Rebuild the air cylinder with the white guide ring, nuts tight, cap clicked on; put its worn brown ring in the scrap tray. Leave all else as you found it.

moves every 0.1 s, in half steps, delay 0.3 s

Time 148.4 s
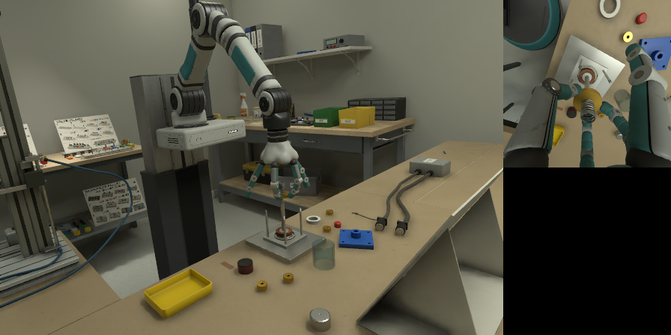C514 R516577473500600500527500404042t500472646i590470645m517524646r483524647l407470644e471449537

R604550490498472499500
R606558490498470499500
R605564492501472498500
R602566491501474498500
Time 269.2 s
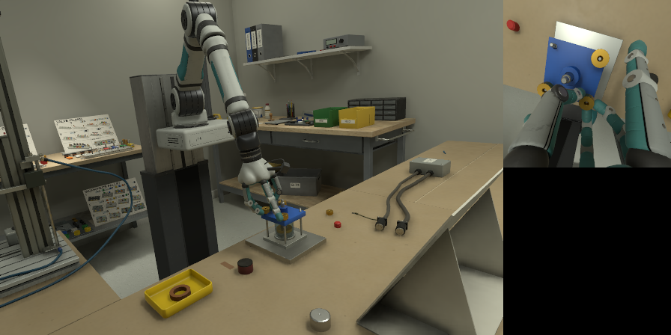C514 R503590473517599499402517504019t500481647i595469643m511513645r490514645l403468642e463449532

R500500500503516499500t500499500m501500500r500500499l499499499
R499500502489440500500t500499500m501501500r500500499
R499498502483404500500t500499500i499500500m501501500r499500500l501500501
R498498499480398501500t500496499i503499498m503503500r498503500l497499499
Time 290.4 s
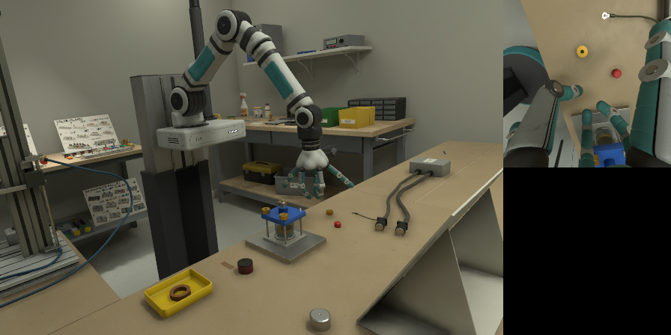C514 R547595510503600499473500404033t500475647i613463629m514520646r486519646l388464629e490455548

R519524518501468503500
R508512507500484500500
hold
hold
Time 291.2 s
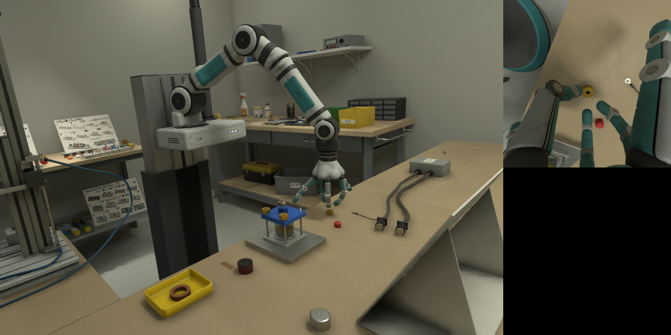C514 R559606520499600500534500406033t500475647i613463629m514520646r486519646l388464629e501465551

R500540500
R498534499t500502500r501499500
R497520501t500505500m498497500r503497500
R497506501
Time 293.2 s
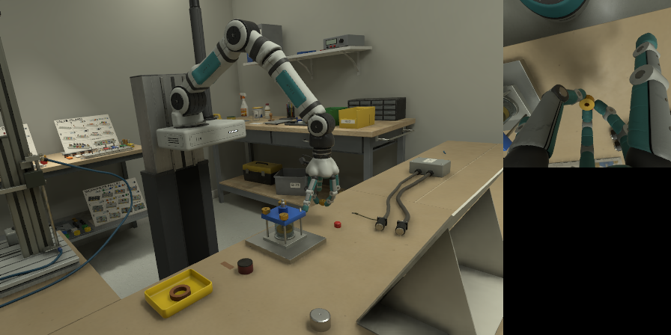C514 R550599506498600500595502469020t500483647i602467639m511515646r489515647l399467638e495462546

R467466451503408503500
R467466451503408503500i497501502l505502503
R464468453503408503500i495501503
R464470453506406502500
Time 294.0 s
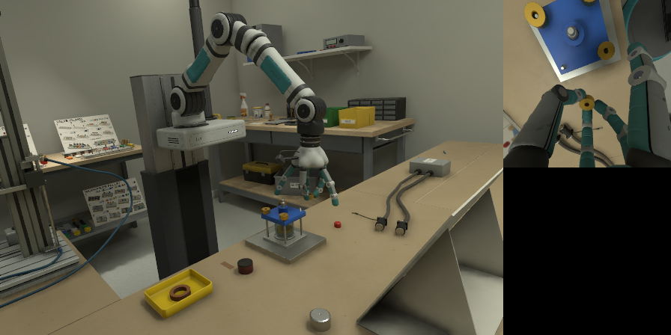C514 R536585484494600501546502589020t500483647i592470644m511515646r489515647l410471645e485457539

R475496465506430502500
R481506476504456501500t500509496i498501501
R489510490500478500500
R495502496498492499500
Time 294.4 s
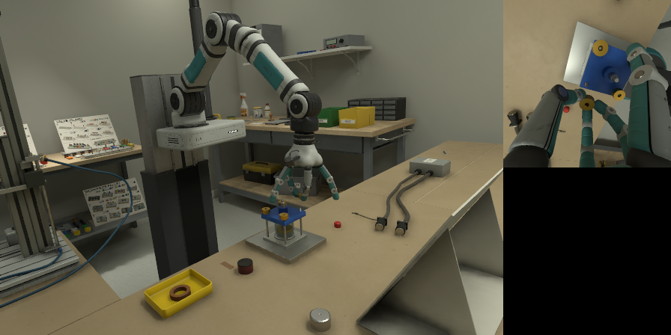C514 R530582474492600501482498598020t500483647i591470644m511515646r489515647l410471645e481457535

hold
R499498502
hold
hold
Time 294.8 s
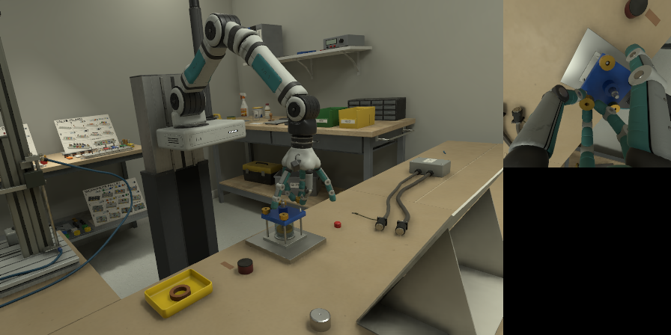C514 R528583472492600500467497594020t500483647i590471645m511515646r489515647l410471645e481458533

hold
R497510501
R499522502
R499528502
R499526502
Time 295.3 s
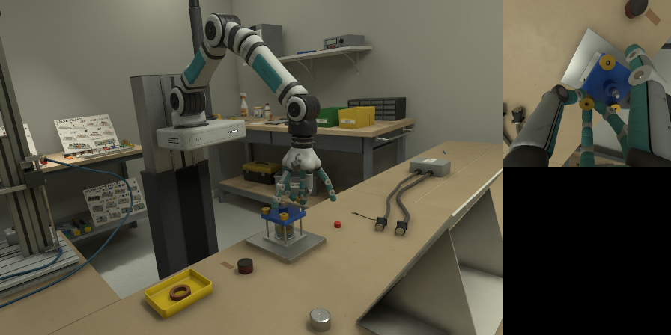C514 R528584472492600500467497595020t500483647i590471645m511515646r489515647l410471645e481458534

R497514501
hold
Ri499500500m494495496
hold
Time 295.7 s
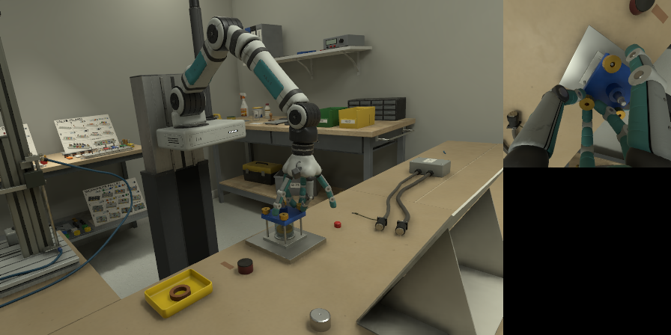C514 R528589472491600500467497595020t500483647i590471645m511515646r489515647l410471645e482461532

R499500502500506500500
R499500502498536506500
R499500502493570512500
R499500502491588512500
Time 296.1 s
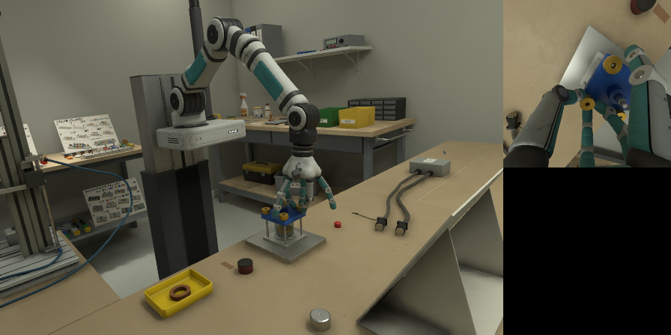C514 R528590472492600500468497595020t500483647i589471645m511515646r490515646l410471645e482462532

R499500502488594508500
R499500502485598507500
R499500502483600505500m494495496r503493497
R499500502482602502500
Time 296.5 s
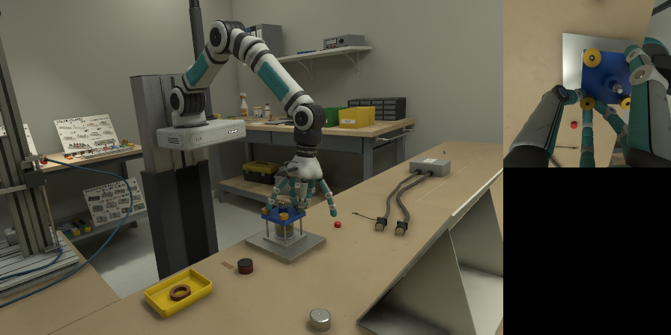C514 R528590472486599501511501599020t500483647i589471645m511515646r490515646l410471645e484464532

R497500501482602502500
R497500501483602500500
R497500501483602500500
R498498499482602502500t500511494m495496498r502494498
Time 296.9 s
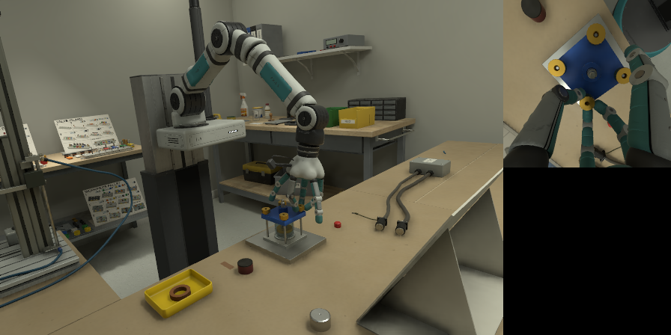C514 R528590472483599501581514557019t500482647i589471645m511514645r491515646l410471645e485465532

R498500499482602502500
R497500501483602500500
R497498501483602500500
R497500501482602502500
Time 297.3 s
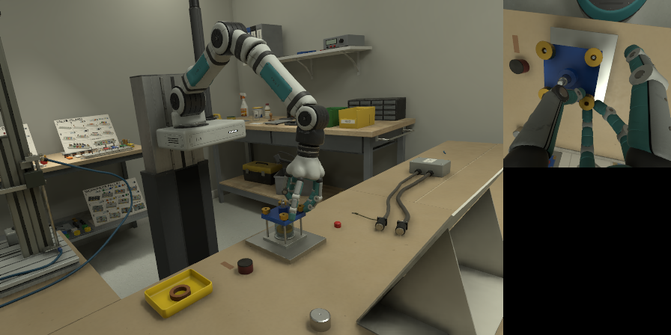C514 R528590472483598501597517482019t500482648i589471645m510514645r490514646l410471645e485465532

R498500499482602502500
R498500499483602500500m497496498
R497500501483602500500
R497498501483602500500
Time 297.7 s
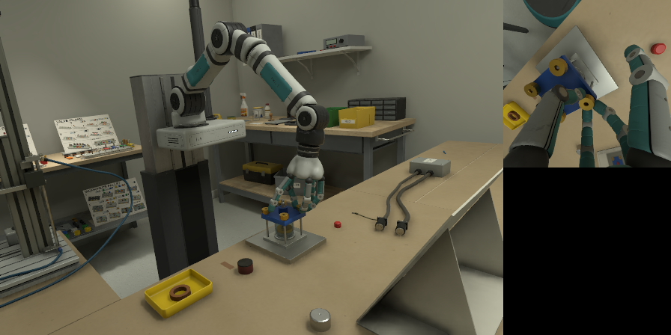C514 R528590472483598501557510418020t500482647i589471645m510515646r489515647l410471645e485465532

R498498499482602502500
R498500499482602502500m497494497r504492496
R498500499483600500500
R496498500483600500500
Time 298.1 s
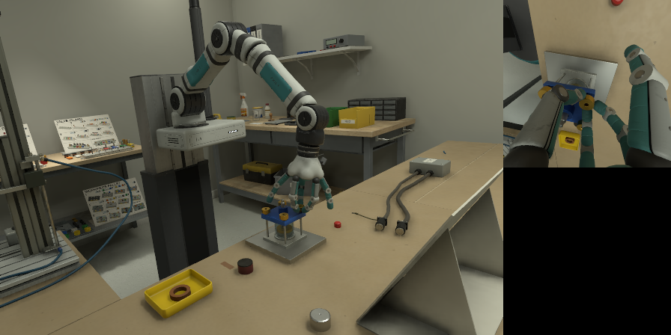C514 R528590472483599501483498401020t500483647i589471645m510515646r489515647l410471645e485465532

R496498500482602502500
R498500499482602502500
R498500499480602501500t500505498m497496498r502494498
R496498500480602501500t500501500m499499500r500499500
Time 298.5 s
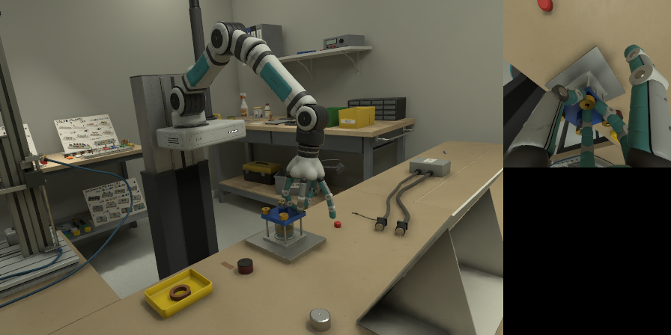C514 R529590472483599501420487441020t500483646i589471645m511515646r489516647l410471645e485465531

R496498500485586501500t500499500m500500499r500500499
R496500500497516501500m500500499r499500499
R497500501511440500500t500499499m500501499r499501499
R497500501517404500500t500499500m501501500r499501500
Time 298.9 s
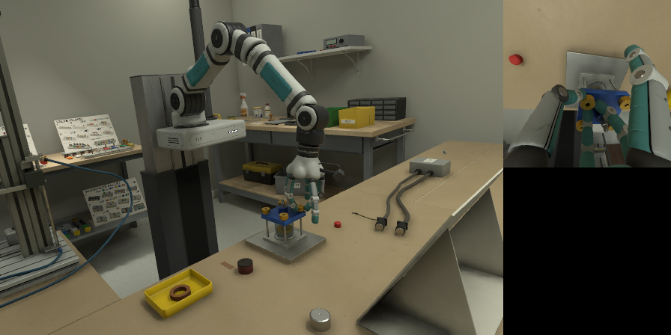C514 R529590472483599501402483514022t500483647i589471645m512516647r489517648l410471645e485465532

R497498501517398500500t500497500m502503500r498504500
R497498501518400498500t500497500m502502500r498503500
R497498501518400498500m501501500
R498498499518398498500i502500499l498499499
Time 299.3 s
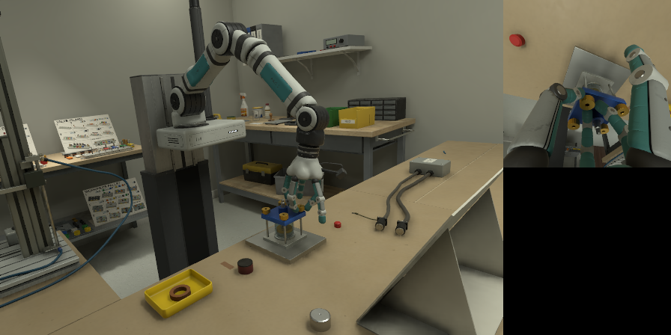C514 R528590472482598501406483471025t500480647i589471645m512517646r488517647l410471645e485465531

R498498499518398498500i506498497l495498497
R498498499518398498500i513496493l487496492
R497498501518398498500i513496492r500499500l487496492
R497498501517400500500t500499500i513496491l488496492
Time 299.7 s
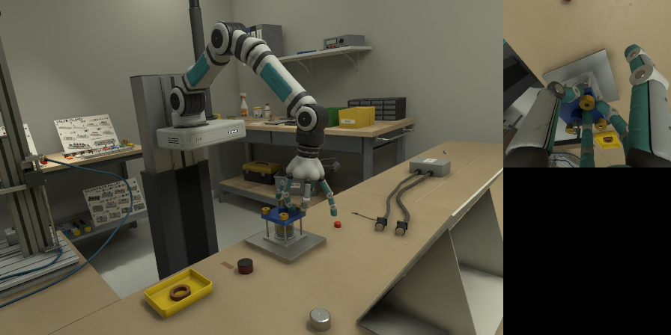C514 R528590472483599501452493412030t500478647i590471645m514519646r486520647l410471645e485465531

R497498501517400500500i511496491l491497493
R500498500518398498500l492497494
R498498499518398498500i505498496l494498495
R498498499518398498500i503499498l496499497
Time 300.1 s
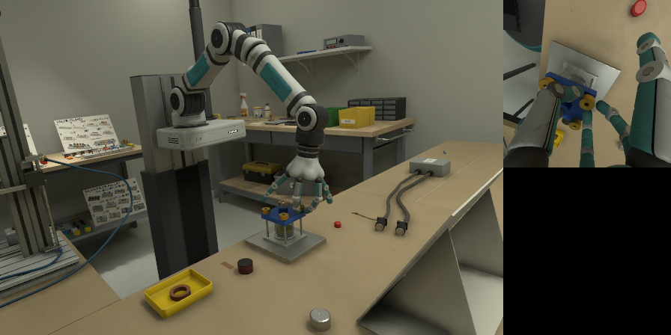C514 R528590472482598501526505404030t500477647i605466636m514519646r486519647l396466636e485465532

R497498501517398500500i502499498l498499498
R497498501517400500500i501500499
R497498501518400498500i501500499
R497498501518398498500l499500499
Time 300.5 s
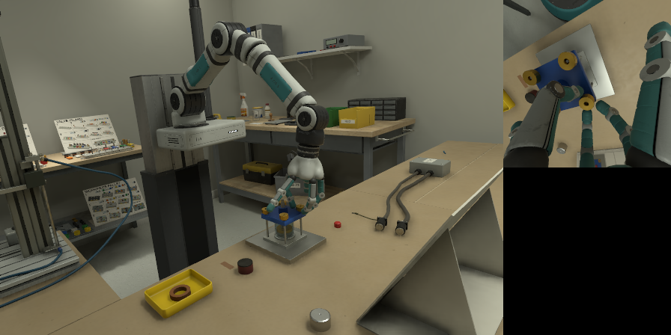C514 R528590472483599501586515451031t500477647i612463630m514519646r486519647l388464630e485465531

R497498501517398500500
R497498501517398500500
R498500499518400498500
R498498499518400498500
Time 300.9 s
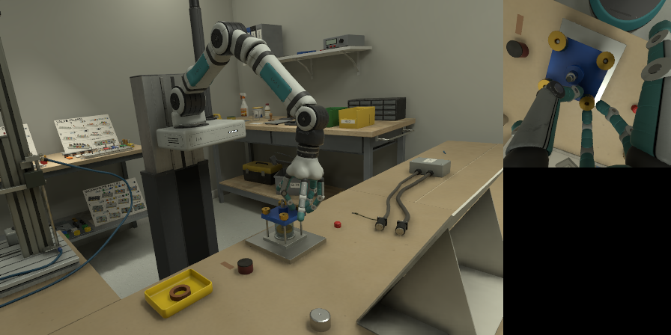C514 R528590472483599501595516526031t500477647i613463629m514519646r486519647l389464631e485465531

R497498501518398498500
R499498502518398498500t500501500r501499499
R499498502518398498500t500504500m498497500r503496499
R497498501517398500500t500505500m497497500r503495500
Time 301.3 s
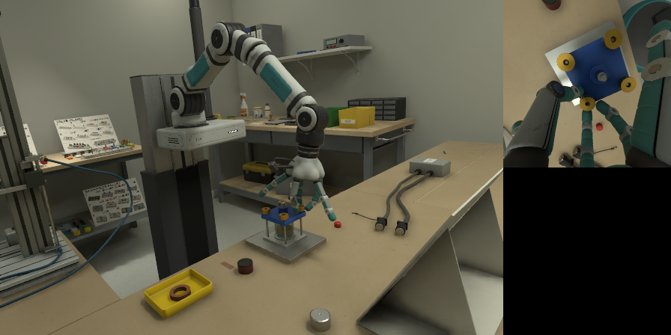C514 R528590472483598501559509581031t500477647i613463629m514519646r486519647l389464631e485465531

R498498499513418499500t500505500m497496500r503496500
R498498499507458498500t500505500m497496500r503496500
Rt500501499m500499499r501499499
Rt500504498i499500502m498497498r503497498l499500499
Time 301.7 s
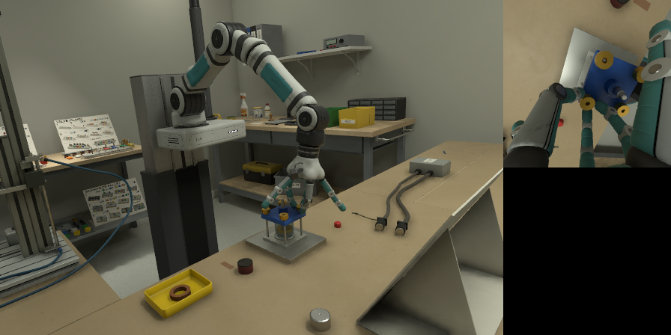C514 R528590472482598501478495597024t500480647i613463629m512516646r488516647l389464631e485465531

Rt500507496i496501504m497494496r505495496l502500501
R497498501496520500500t500509495i494502505m496493496r506493496l505501504
R497498501489560500500i492503507l506502505
R497498501485590501500i493502506l505502504
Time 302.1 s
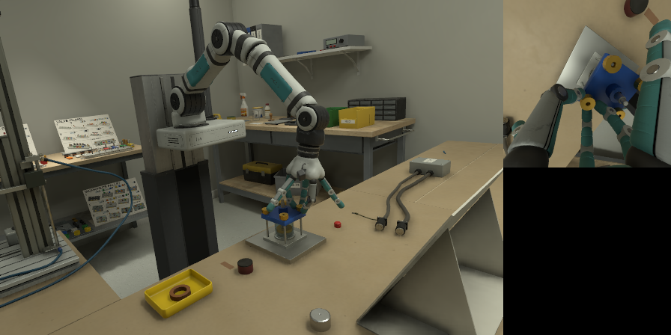C514 R528590472483598501467493594021t500482647i613463629m511516646r489515647l390464632e485465531

R497498501483600500500i496501503m495494497r504493496l503501502
R497498501483602500500i497501502
R497498501482602502500m495495497r503494497
R497498501482602502500t500510495i498501501l498500499
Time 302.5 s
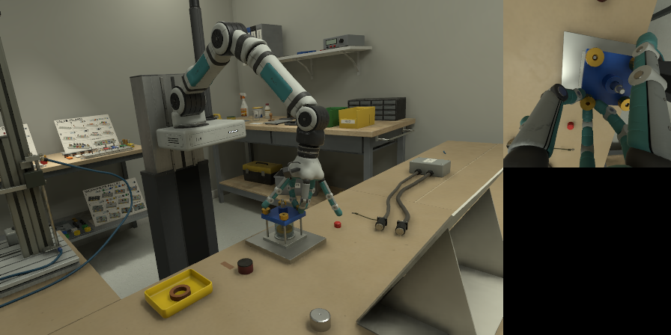C514 R529590472483599501515502599020t500482646i602467638m511515646r490514646l399467639e485465531

R497498501482602502500i497501502
R496498500482602502500t500510495i496501502m496497498r501492497l498499498
R496498500482602502500i496501502r498489497
R496498499482602502500m498497499r494487497
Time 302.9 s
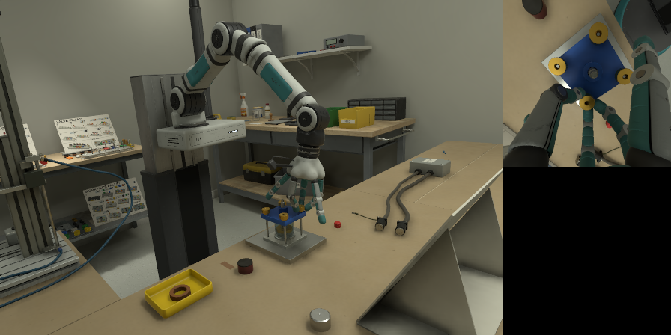C514 R529590472483599501579513560020t500481647i599468640m511513645r492516646l402468641e485465531

R497498497482602502500t501511494i496501502m498496498r492486497l504501502
R498496495480602501500t501512494i496501502r490485497l505502503
R496496494480602501500t501511494l506502503
R493494491480602501500t500508496i497501501r493489498l505502502
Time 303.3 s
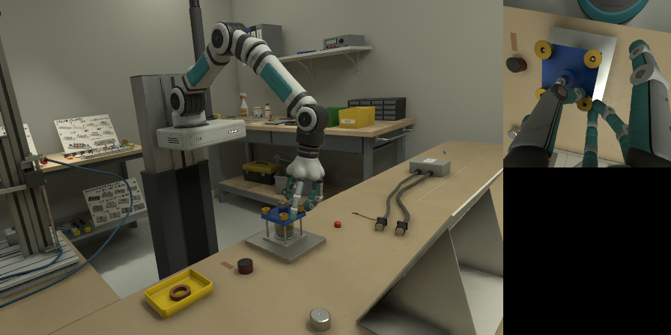C514 R529590473483599502598517486019t500481647i595469643m510512645r499519645l401468640e485465532

R492494488480602501500l504501502
R490496492482602502500i498501501r496491498l503501502
R489494494482602502500m496500499
R489496496482602502500
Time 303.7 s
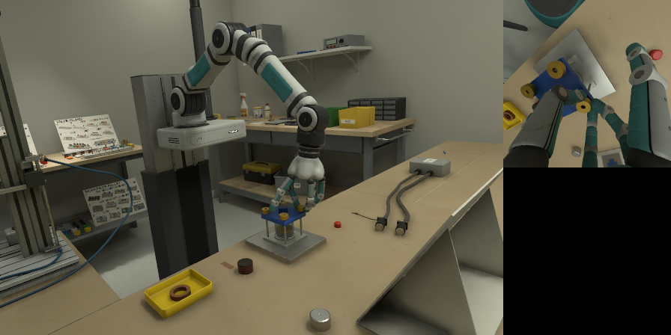C514 R529590473483599501560511421015t500485645i590470645m510509644r500517645l408470644e485465532

R488496498482602502500
R487496500482602502500
R487496501484602503500
R489496502484602503500
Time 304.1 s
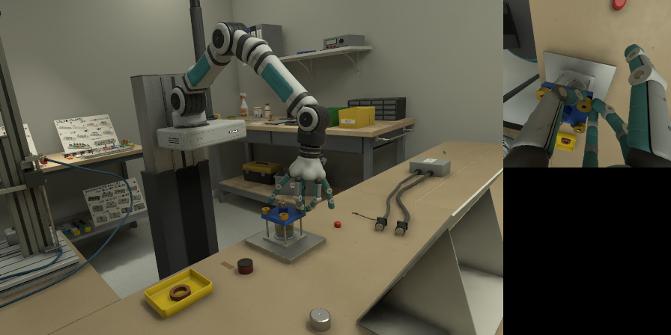C514 R530590472484599501488499401015t500485645i589471645m511509644r500518645l410471645e485465532

R490498505482602502500
R492498505482602502500m493500498r497489497
R491498507484602503500t500505498m496500499r500494498
R493500508484602503500t500501499m498500499r499498499
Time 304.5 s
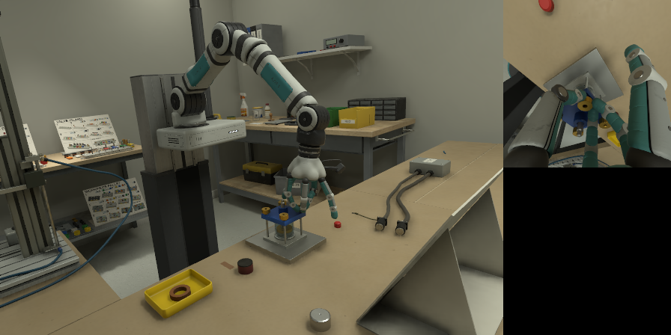C514 R529590471484599501422488438017t500484646i589471645m512509644r500519645l411471645e485465531

R495500509484596503500t500499500m500500499r499500500
R497500509495532502500r499500500
R497500508508452501500m499501500r498500500
R499500504517408500500t500500499m498501499r498501500
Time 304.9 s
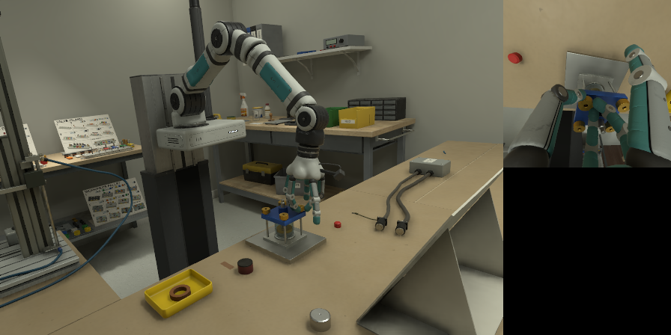C514 R528590471483599501402484511019t500483646i589471645m513510645r500519645l411471645e485465531

R499500504520398499500t500498499m499503499r497503500
R499500502518396498500m500502499
R497498501517398500500t500498499
R500498500517398500500t500499500
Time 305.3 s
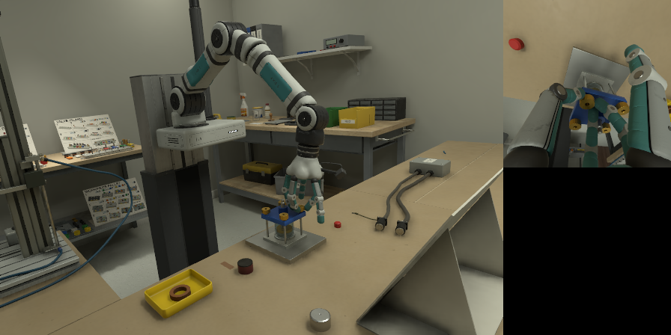C514 R528590472483599501404484476023t500481646i589471645m514513645r498520645l411471645e485465532

R500498500518398498500m500499499
R497498501518398498500m500499500
R496498500518400498500i502499499r499500500l498500499
R498498499518400498500i511497494m499501501r495499500l489497494
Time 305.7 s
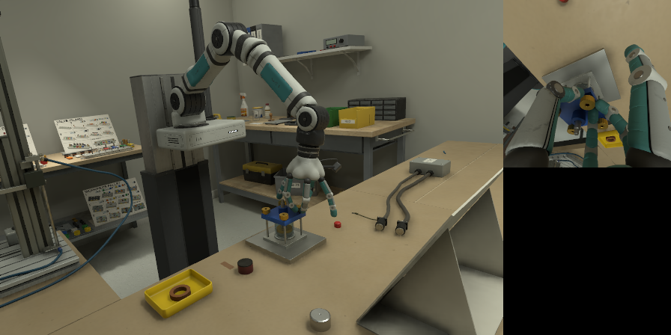C514 R529590472483598501449492414027t500479645i589471645m515514645r497523645l411471645e485465532

R498498499517398500500m499501501r495499501
R497498501517398500500t500499501i511497493m499502501r495499501l490496493
R497498501518398498500i511496492m500502501r496498501l491497493
R497498501518398498500i511496492m500503501r496498501l490497492
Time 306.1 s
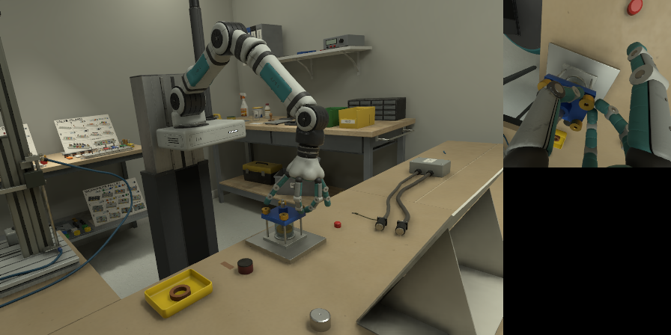C514 R528590472483599501513503401027t500479646i592470644m514514645r495522645l407470644e485465531

R498498499517400500500i509497493r497498500l491497493
R500498500517400500500i505498495r498499500l493498494
R497498501518398498500i502499498
R497498501518398498500i504499496
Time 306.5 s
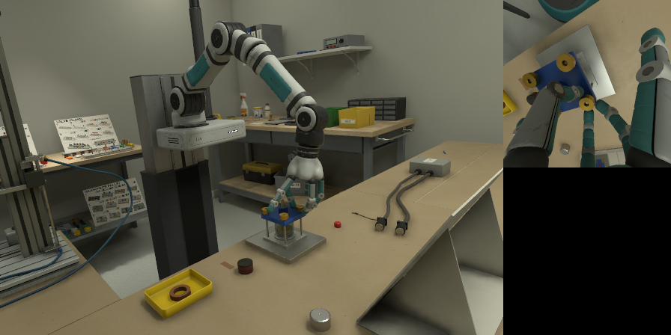C514 R528590472483599501584515447029t500478646i609465633m514517646r489520647l393466634e485465531

R497498501517398500500i503499497r499500500
R497498501517398500500i503499497l499499499
R497498501518400498500i503499497
R498498499518400498500
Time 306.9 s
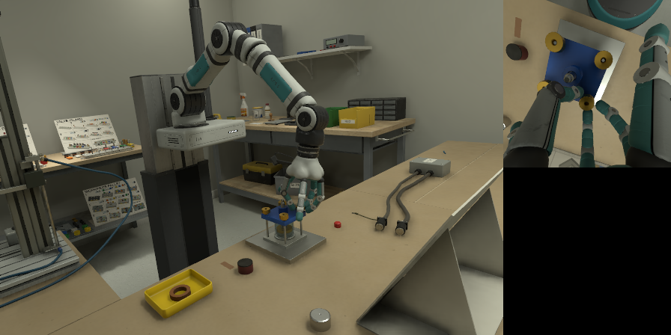C514 R528590472483599501596516522029t500477646i610464631m514518646r487519647l388464630e485465531

R498498499518398498500
R497498501518398498500
R497498501518398498500t500503500i502499498m498498500r502497500
R497498501515398499500t500505500m497497500r503496500
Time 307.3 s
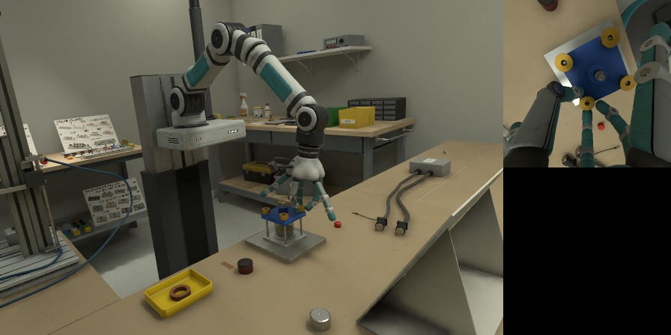C514 R528590472483598501554508584029t500477647i611464631m514518646r487519647l387463629e485465531

R497498501513412499500t500505500m497497500r503496500
R497498501509450499500t500505500i501500499m497496500r503495500
Rt500500499m500499500r503495500
Rt500503498m499498499r502498498
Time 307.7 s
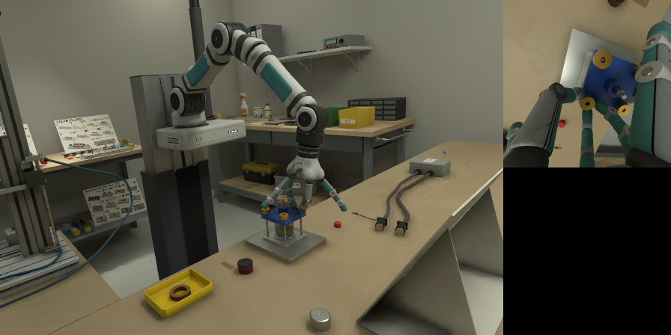C514 R528590472483598501489497599025t500480647i612463630m512517646r488517647l387463629e485465532

Rt500507496i499500501m497496497r503496496l503501503
R500500500498512499500t500508496i496501503m497495497r503496496l506502505
R498498499491550501500i494502505l506502505
R498498499485586501500t500508496i494502505m497495497r503495497l506502505
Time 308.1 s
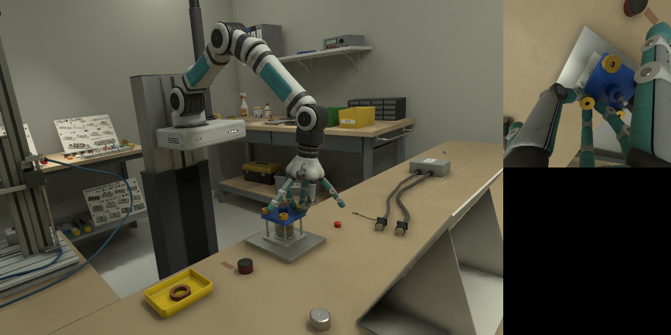C514 R528590472483598501468493594022t500480647i611464631m511515647r489515647l387463629e485465532

R499498502483600500500i494502505m495495497r503494497l506502505
R497498501483602500500t500509496i494502505m494495496r503493497l506502505
R498498499482602502500i494502504l506502504
R498498499482602502500i497501502l506502504
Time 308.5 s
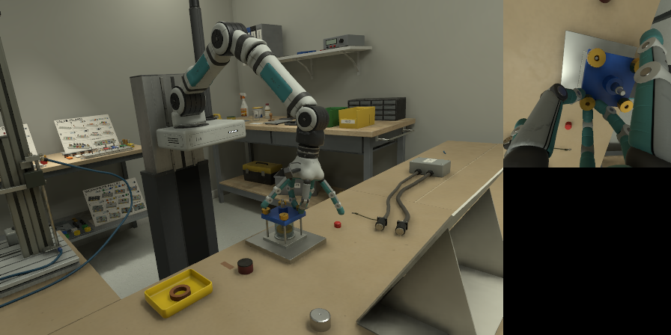C514 R528590472483599501511501599020t500482646i605466636m512514646r491515646l394465635e485465531

R497498501482602502500l506502504
R497498501482602502500t500510495m495496498r501493497l507502504
R498498499482600502500m496497498r499490497l506502504
R496498499480602501500r495488497l505502503
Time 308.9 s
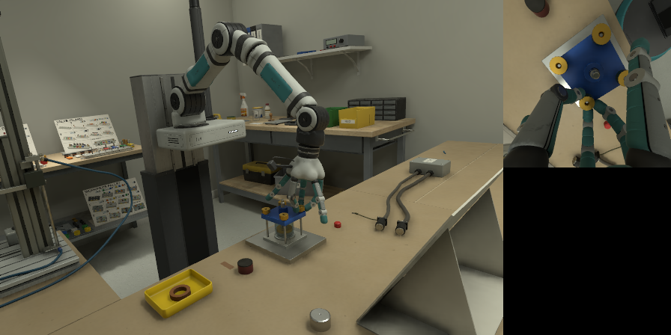C514 R529590472483599501577513563020t500481647i597468642m511514645r492516646l401468640e485465531

R497498497480602501500m499497499r492486497
R498496495480602501500t501511494m497496498r489486498
R496496492480602501500
R493494491480602501500t500509495r493490498
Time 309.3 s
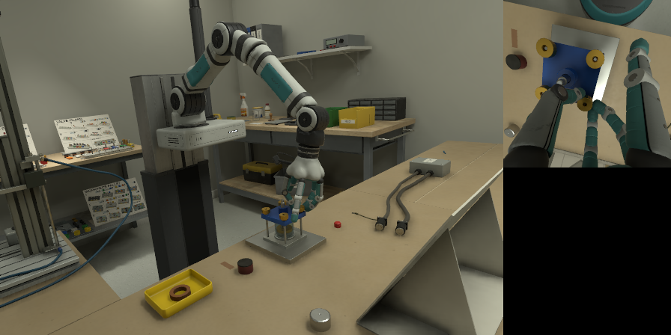C514 R529590473483598501598517490020t500482647i597468642m510512645r499519645l408470644e485465532

R491494490480602501500t500508496r492490499
R490496492482602502500r497492498
R489494494482602502500t500507497m496500499
R489494496482602502500
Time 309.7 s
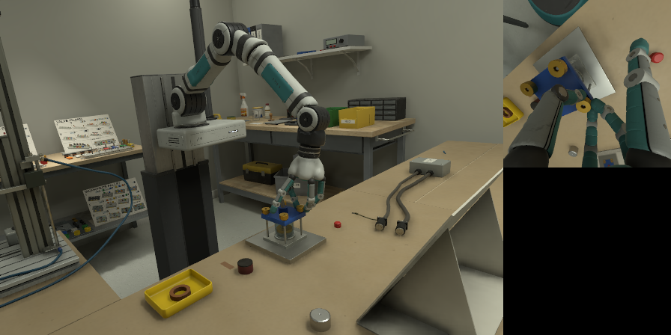C514 R529591473483599501563512423015t500484646i597468642m510509644r499517644l409470645e486465532

R488496498482602502500m495500498
R488496498482602502500
R487496500482602502500
R489498502482602502500
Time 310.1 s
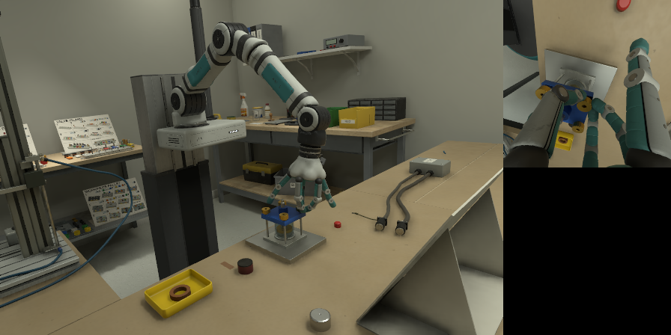C514 R530590472483599501492500400016t500484646i597468642m511509644r500518645l409470645e486465532

R490498505482602502500m494499498r497491497
R490498505484602503500
R492498505484602503500t500505497m495499498r500493497
R493500508482602502500t500502499i501500499m498500499r500497499
